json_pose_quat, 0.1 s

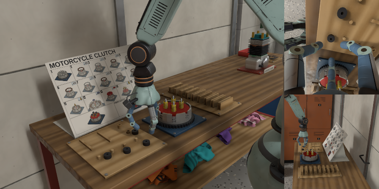R 378 192 914, 0 -1 -100, 96 -29 0, 50, tips 0 -33 146, 28 16 147, -29 17 146. Base. Camera -214 694 1334, 72 -59 -37, -65 -75 -6
{"arm": {"position": [0.378, 0.192, 0.914], "rotation": [0.004, 0.802, 0.597, -0.002], "gripper": 0.050, "thumb": [0.000, -0.033, 0.146], "index": [0.028, 0.016, 0.147], "middle": [-0.029, 0.017, 0.146]}, "base": [0.000, 0.000, 0.000]}

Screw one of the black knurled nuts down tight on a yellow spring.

{"arm": {"position": [0.375, 0.202, 0.895], "rotation": [0.000, 0.776, 0.631, -0.001]}}
